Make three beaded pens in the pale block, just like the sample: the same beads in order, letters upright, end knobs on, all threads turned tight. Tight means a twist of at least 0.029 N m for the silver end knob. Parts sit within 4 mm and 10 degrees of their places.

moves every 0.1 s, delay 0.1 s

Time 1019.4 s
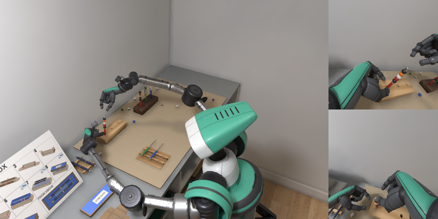C536 R421720558469581450415500552010t515529624i515565625m506543574r490540566l478539559e538709573 L413746541544551574586500448012t515472624i515435625m506457574r491460566l478461560e468742431

hold
L501504510
L503508519501500500500
L505509521
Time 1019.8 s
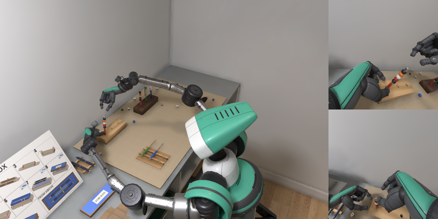C536 R421720558469581450415500552010t515529624i515565625m506543574r490540566l478539559e538709573 L414747543545550574586500448012t515472624i515435625m506457574r491460566l478461560e469742433

L506509516
L506507512500500500500
L506505509
L504503505
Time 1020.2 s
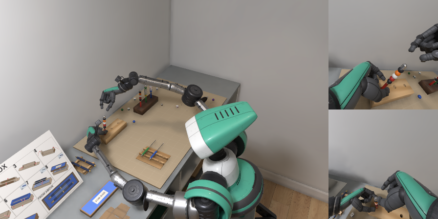C536 R421720558469581450415500552010t515529624i515565625m506543574r490540566l478539559e538709573 L416751550545550574585500448012t515472624i515435625m506457574r491460566l478461560e471743439

hold
hold
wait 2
Lt500495500i500505500
L500499499
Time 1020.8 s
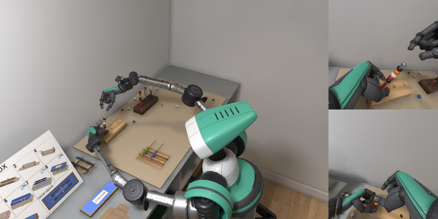C536 R421720558469581450415500552010t515529624i515565625m506543574r490540566l478539559e538709573 L417751551545550574585500448011t515472624i515435625m506457574r491460566l478461560e471744439

Li500505500
Lt500496500i500505500
Lt500497500i501505500
Lt500496500i501505500
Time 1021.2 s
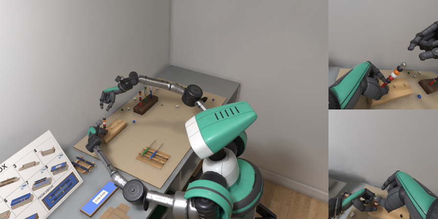C536 R421720558469581450415500552010t515529624i515565625m506543574r490540566l478539559e538709573 L417751551545550574585500448003t515466624i516441626m506457574r491460566l478461560e471744439

Lt500496500i501504500
Lt500496499i500506498
L500500500t501487495i502515494m500500497r499500497l501500498
L499500499t502478491i504523489
